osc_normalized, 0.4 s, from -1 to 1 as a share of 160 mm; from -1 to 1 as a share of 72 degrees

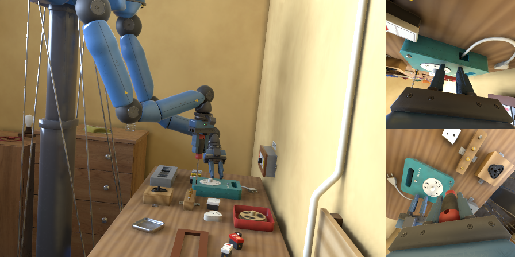R 450 53 190, -1 1 -100, -75 -66 0, 33. L 528 177 60, 20 -68 -70, 96 28 0, 29. Base. Camera 576 -1520 489, -10 99 -14, 99 11 9

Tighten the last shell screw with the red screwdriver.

[-0.002, -0.002, -0.022, -0.003, -0.001, -0.144, 1.00, 0.000, 0.000, 0.000, 0.000, 0.000, 0.000, 0.38, 0.000, 0.000, 0.000]
